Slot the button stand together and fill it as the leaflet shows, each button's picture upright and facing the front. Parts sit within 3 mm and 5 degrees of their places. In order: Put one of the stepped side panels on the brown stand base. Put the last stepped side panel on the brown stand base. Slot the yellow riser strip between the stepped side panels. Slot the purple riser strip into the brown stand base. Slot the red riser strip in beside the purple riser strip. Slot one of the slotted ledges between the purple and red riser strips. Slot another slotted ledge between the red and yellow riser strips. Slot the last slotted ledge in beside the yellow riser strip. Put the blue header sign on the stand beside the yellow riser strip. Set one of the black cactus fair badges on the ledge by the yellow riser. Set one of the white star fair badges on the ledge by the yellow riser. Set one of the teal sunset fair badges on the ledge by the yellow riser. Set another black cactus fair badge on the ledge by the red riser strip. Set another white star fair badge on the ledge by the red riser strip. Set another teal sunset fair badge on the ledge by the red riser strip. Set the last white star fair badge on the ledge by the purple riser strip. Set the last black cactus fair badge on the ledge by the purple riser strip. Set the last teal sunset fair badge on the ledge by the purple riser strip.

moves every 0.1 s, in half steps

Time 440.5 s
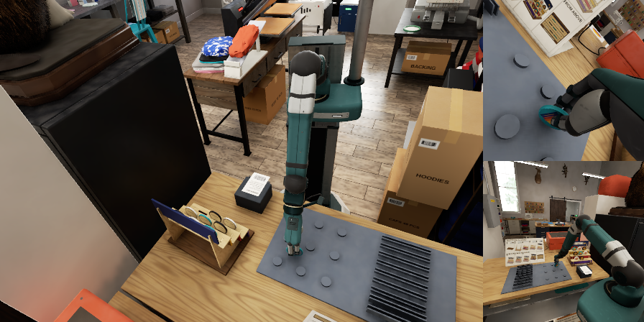C543 R517729377499600497472497404003t515538624i523556626m507556625e536605456

R511512496500498500500i500497499
R521508494500496500500
R526506493500494500500
R526506493t501505499
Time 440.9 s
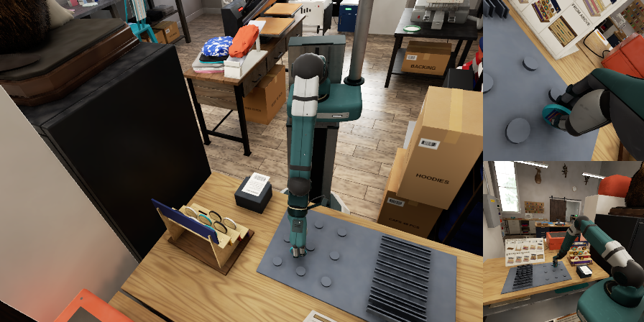C543 R522731376499600497475497403003t515538624i524556626m507556625e538606454

R524508492500496500500
R523508494500496500500
R523508494500496500500t501506498
R521508496500496500500
